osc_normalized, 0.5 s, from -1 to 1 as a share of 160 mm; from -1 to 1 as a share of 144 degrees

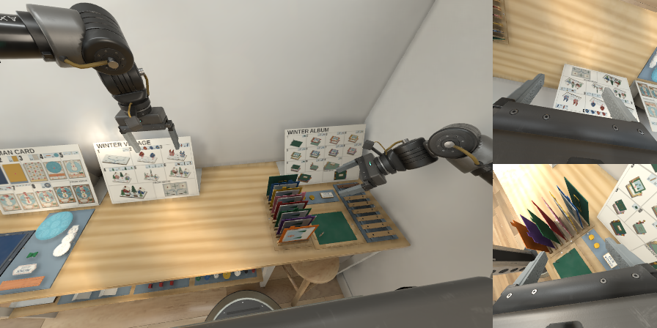R 461 -406 235, 22 59 -77, 91 -41 -6, 110. L 563 219 379, 0 0 -100, 0 100 0, 110. Base. Camera 130 -10 714, 69 -9 -72, -13 -99 0

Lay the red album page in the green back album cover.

[0.023, 0.041, -0.012, -0.002, -0.017, 0.023, -1.00, 0.000, 0.000, 0.000, 0.000, 0.000, 0.000, -1.00, 0.000, 0.000, 0.000]
